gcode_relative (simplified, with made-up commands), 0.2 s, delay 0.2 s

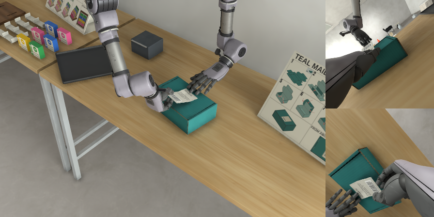R -57 -93 937, -47 83 -31, 15 -27 -95, 18, tips 15 30 125, 22 63 125, 5 64 126, -11 40 66, -27 38 60. L -119 107 851, 9 -31 -95, -23 92 -32, 30, tips 56 -104 74, 30 -144 96, 5 -154 101, -20 -145 98, -44 -122 86. Base. Camera 963 -627 1915, -67 33 -67, 44 90 0

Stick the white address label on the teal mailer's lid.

T2 G91 G1 X0.0 Y0.0 Z0.0 A0.0 B0.0 C0.0 S15.2
T2 M100 (index) -0.1 0.4 1.1
T2 M100 (middle) 0.0 1.2 1.2
T2 M100 (ring) 0.0 1.2 1.0
